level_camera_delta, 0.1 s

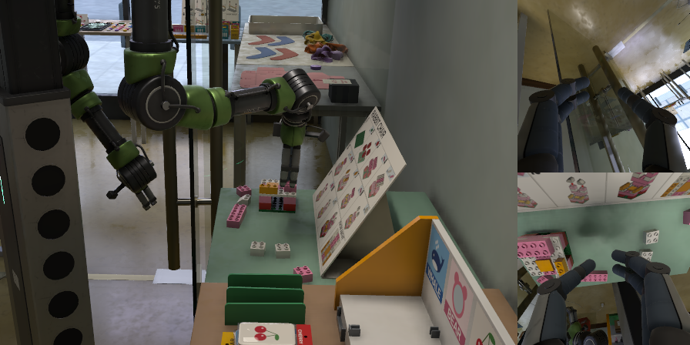R 80 541 1315, -7 100 -6, -3 -6 -100, 23, tips 0 -20 145, 12 20 146, -12 20 146. L -324 712 1570, 8 78 62, -67 -42 61, 41, tips 0 29 145, 12 -28 147, -12 -28 147. Base. Camera 1436, 1 37 93, 100 -2 0

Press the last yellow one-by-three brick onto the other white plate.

R529481421502497503501i500500500m500500500 L500500500500500500501t500500500i500499500m500499500 B500500500
